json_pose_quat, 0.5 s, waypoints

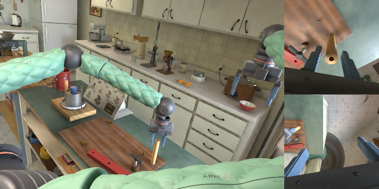R 740 -573 514, 0 0 -100, 0 -100 0, 110. L 734 -271 146, 0 0 -100, 40 -92 0, 44. Base. Camera -30 -499 749, 83 38 -41, 48 -87 15
{"right": {"position": [0.740, -0.573, 0.514], "rotation": [0.001, 1.000, 0.000, 0.000], "gripper": 0.110}, "left": {"position": [0.734, -0.271, 0.146], "rotation": [0.001, 0.979, 0.205, 0.000], "gripper": 0.044}, "base": [0.000, 0.000, 0.000]}

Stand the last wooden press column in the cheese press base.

{"right": {"position": [0.740, -0.574, 0.514], "rotation": [0.002, 1.000, 0.001, 0.000]}, "left": {"position": [0.733, -0.270, 0.143], "rotation": [-0.002, 0.978, 0.209, 0.000], "gripper": 0.004}}
